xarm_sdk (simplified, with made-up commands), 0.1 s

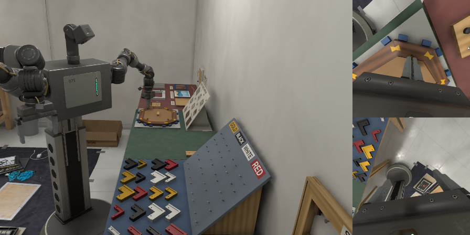R 449 -374 1172, 0 0 -100, 0 -100 0, 110. L -164 744 864, 0 0 -100, 2 100 0, 3. Base. Camera 1447 -756 1643, -61 70 -37, 74 67 5
right.set_servo_cartesian([448.9, -373.6, 1171.8, 179.9, 0.1, 0.0])
right.set_gripper_position(850)
left.set_servo_cartesian([-163.6, 743.6, 864.2, -179.9, 0.0, 178.8])
left.set_gripper_position(21)
base.move(0.0, 0.0, 0.0)

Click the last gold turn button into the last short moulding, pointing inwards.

right.set_servo_cartesian([449.0, -373.3, 1171.9, 179.9, 0.1, 0.0])
left.set_servo_cartesian([-164.0, 743.9, 860.8, -179.9, -0.1, 178.8])
left.set_gripper_position(0)
base.move(-0.1, -0.1, 0.0)
